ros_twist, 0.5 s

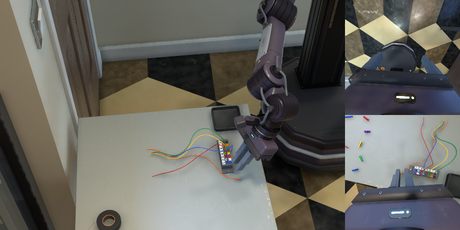R 693 -528 835, 13 -46 -88, -96 -29 1, 12. L 373 -40 728, 0 0 -100, 0 -100 0, 110. Camera 1498 -744 2027, -64 4 -77, 9 100 -3

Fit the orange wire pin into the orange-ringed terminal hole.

right_twist: {linear: {x: 0.008, y: 0.001, z: -0.059}, angular: {x: -0.03, y: -0.01, z: 0.09}}
right_gripper: {position: 0.012}
left_twist: {linear: {x: 0.000, y: 0.000, z: 0.000}, angular: {x: 0.00, y: 0.00, z: 0.00}}
left_gripper: {position: 0.110}
